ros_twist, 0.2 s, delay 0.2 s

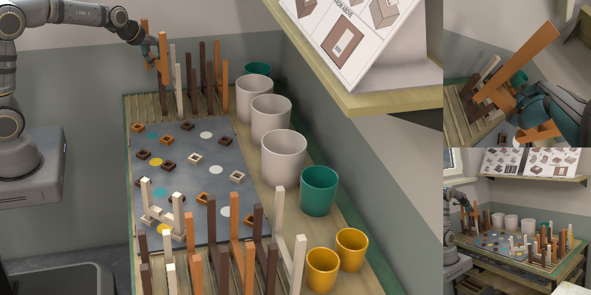R 486 242 224, 7 3 -100, 93 35 8, 11, tips 13 28 105, 20 51 105, 6 52 105. Base. Camera 410 -1181 929, 16 79 -59, 98 -20 -1

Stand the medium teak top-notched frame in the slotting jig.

twist: {linear: {x: -0.074, y: -0.161, z: -0.125}, angular: {x: 0.00, y: 0.03, z: 0.60}}
gripper: {position: 0.000}
thumb: {thumb_x: 0.000, thumb_y: 0.000, thumb_z: 0.000}
index: {index_x: 0.000, index_y: 0.000, index_z: 0.000}
middle: {middle_x: 0.000, middle_y: 0.000, middle_z: 0.000}
cmd_vel: {linear: {x: 0.000, y: 0.000}, angular: {z: 0.00}}
